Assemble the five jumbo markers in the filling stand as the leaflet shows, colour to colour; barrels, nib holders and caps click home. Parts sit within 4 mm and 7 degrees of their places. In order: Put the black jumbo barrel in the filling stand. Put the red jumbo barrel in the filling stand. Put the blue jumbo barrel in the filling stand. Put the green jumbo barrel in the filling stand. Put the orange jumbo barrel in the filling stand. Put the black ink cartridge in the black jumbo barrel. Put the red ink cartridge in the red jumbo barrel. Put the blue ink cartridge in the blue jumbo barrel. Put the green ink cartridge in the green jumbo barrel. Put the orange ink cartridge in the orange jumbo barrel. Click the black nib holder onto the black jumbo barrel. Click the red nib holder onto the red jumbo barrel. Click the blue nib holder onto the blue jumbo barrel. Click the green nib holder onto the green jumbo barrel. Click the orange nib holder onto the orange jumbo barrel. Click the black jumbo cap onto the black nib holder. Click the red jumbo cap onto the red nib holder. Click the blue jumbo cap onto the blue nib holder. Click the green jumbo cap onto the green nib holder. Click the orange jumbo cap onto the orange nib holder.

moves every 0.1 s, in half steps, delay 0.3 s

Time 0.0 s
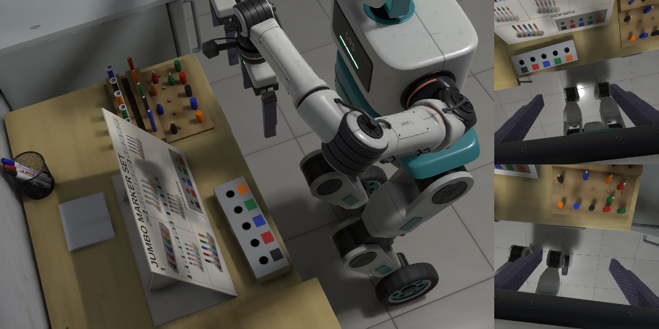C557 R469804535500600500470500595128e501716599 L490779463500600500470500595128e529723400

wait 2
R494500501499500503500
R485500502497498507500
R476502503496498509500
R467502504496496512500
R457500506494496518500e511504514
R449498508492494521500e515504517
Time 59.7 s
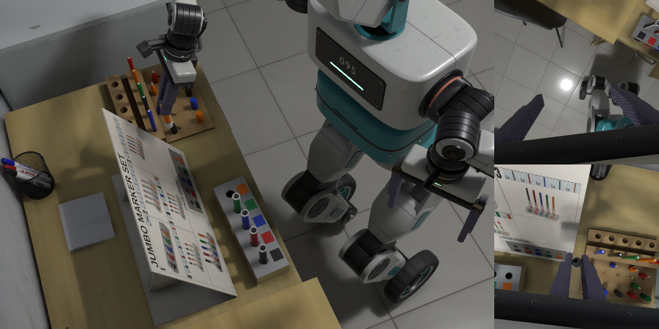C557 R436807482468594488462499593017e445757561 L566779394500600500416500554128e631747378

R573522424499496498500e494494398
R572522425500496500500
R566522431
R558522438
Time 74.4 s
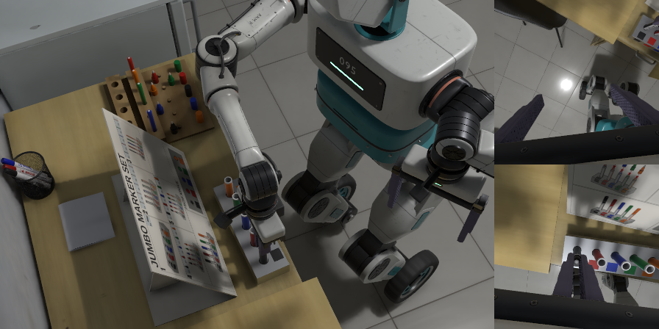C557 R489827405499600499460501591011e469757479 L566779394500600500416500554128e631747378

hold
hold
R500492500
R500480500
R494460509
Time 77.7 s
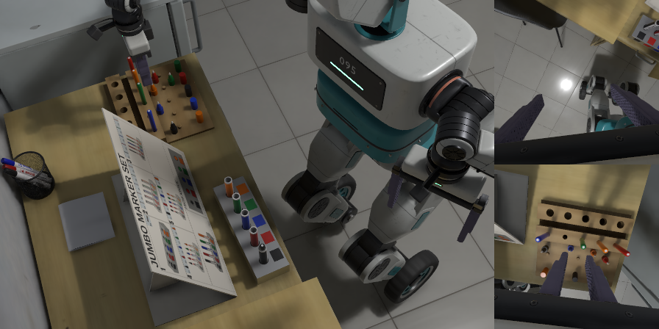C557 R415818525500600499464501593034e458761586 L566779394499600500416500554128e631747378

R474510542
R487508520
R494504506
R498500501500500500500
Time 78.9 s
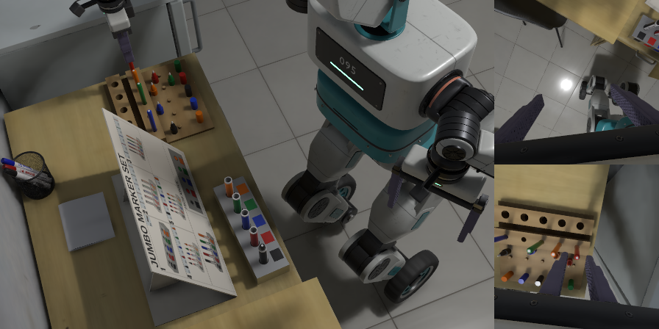C557 R402822545500600500465500594034e462763591 L566779394500600500416500554128e631747378

R500508500
hold
hold
R500500500500500500475
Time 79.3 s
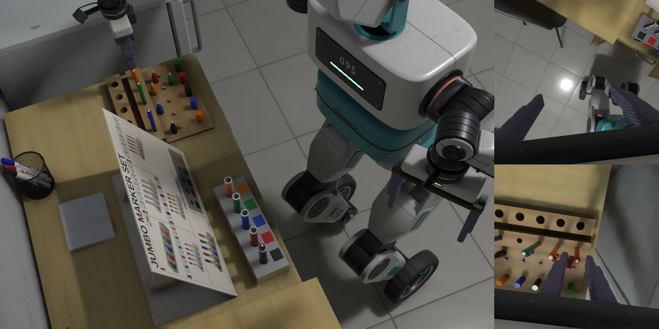C557 R403827545500600500465500594034e462764591 L566779394500600500416500554128e631747378

hold
hold
hold
hold
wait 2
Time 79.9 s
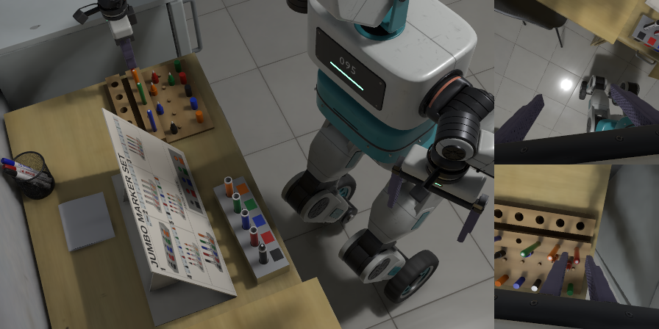C557 R403828545500600500465500594024e462764591 L566779394500600500416500554128e631747378

R500500500500500500497
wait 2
R500488500
R500470500
R502444499
R502422496
R505406492
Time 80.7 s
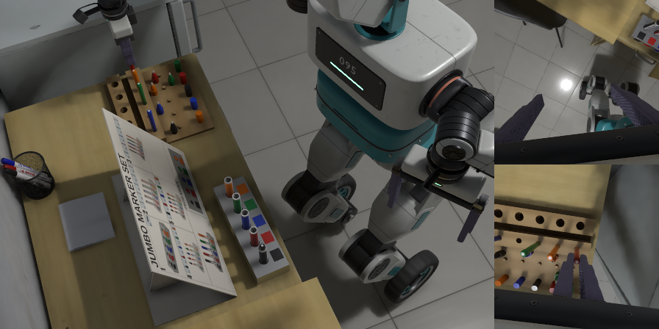C557 R403827545500600500465500594011e462764591 L566779394500600500416500554128e631747378

R509400485
R521406469
R532420452
R543450433
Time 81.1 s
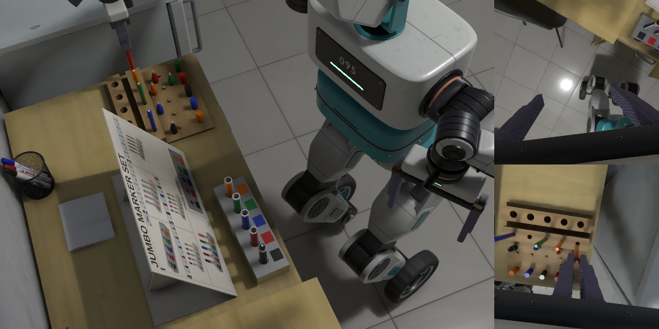C557 R403810544500600500465500594011e461762590 L566779394500600500416500554128e631747378

R552480416
R556496412500498500500e483484473
R556502412
R558502410
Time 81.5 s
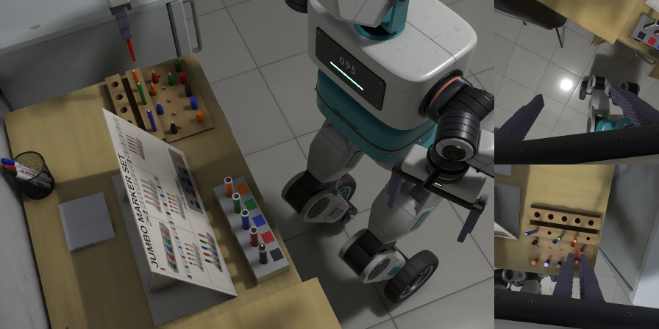C557 R412793532499600500465500594011e455758582 L566779394500600500416500554128e631747378

R557504409
R558504410499498498500
R558504410
R557502409e479476440
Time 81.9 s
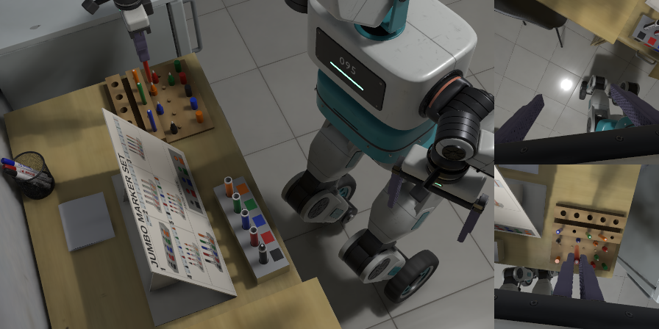C557 R422793514499600500464499593011e452755577 L566779394500600500416500554128e631747378

R556502412499498498500e485466437
R556502412e486472431
R556504412e488478423
R558504410
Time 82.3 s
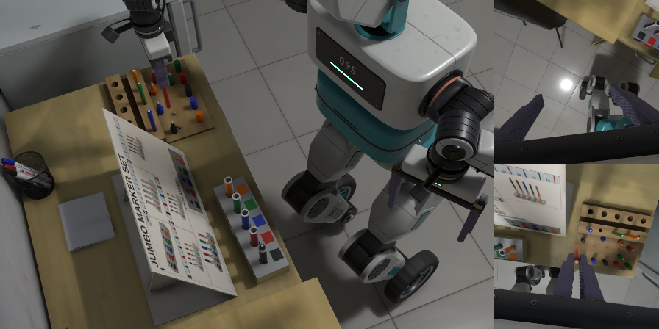C557 R435793494499600500463499593011e446752563 L566779394500600500416500554128e631747378

R558502410
R556502412497498499500
R555502410
R557502409
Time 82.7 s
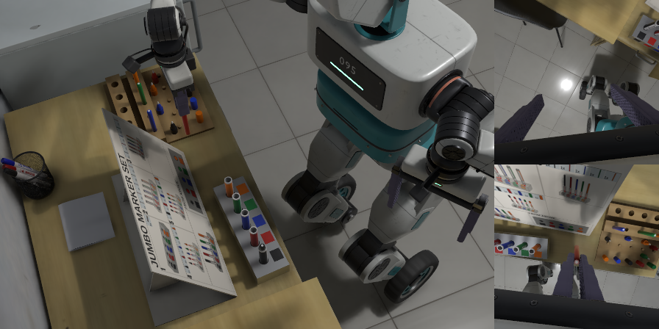C557 R448794474500600501462499593011e443746546 L566779394500600500416500554128e631747378

R558502410500498500500e522484409
R556502412
R556502412
R556504412498498501500
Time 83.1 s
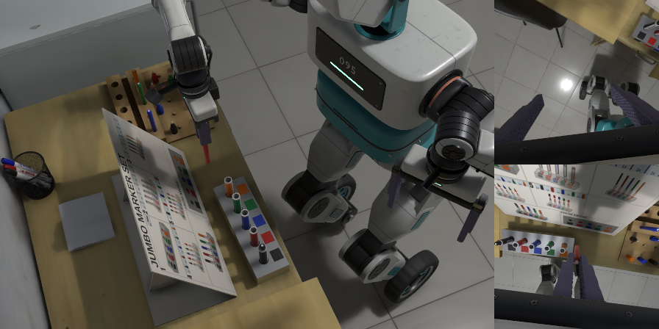C557 R460795454500600500462500592011e445743525 L566779394500600500416500554128e631747378

R556502412
R553504418497498499500
R545506428
R531508448
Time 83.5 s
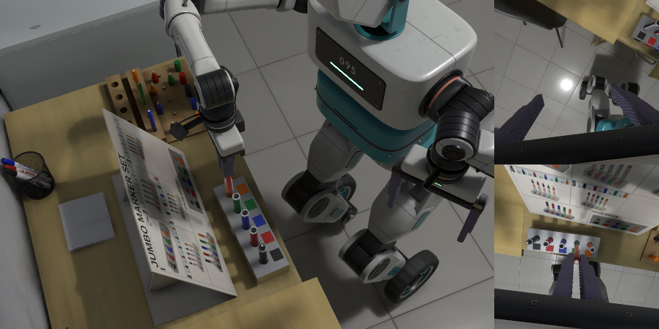C557 R475795431500600501460499592011e455741499 L566779394500600500416500554128e631747378

R519508470
R507504489
R501502497
hold
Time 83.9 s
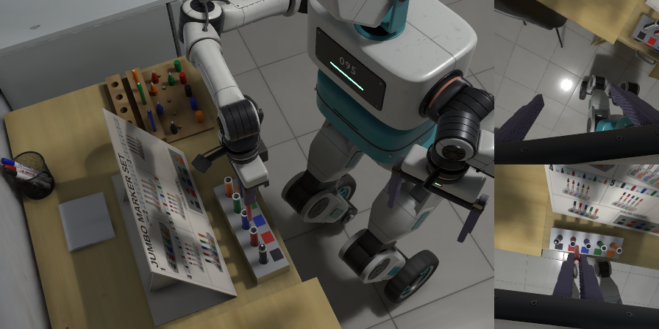C557 R483797417500600501460500592011e463742488 L566779394500600500416500554128e631747378

hold
R499510503498500501500
R500522504
R501526502498500501500
